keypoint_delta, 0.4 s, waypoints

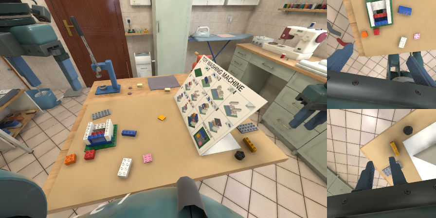R 418 274 240, 0 100 1, -99 0 16, 31. L -275 151 269, 0 100 0, 99 0 -16, 110. Base. Camera 487, 0 66 75, 100 0 0

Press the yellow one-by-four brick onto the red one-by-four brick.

R464644551501499516500500487 L500500500 B500500500
